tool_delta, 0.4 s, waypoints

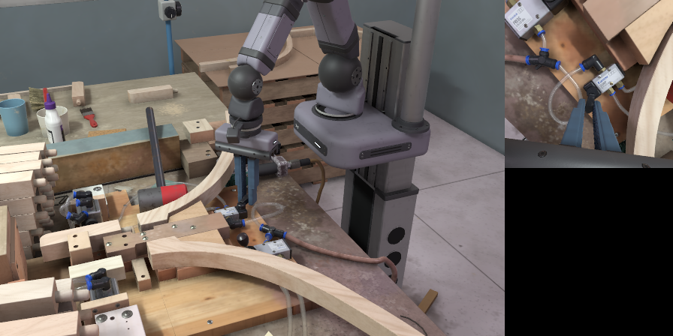R -14 652 1050, 1 100 1, -91 0 42, 15. Camera 1530, 0 48 88, 100 0 0

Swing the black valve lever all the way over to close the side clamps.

R502514500500500449493
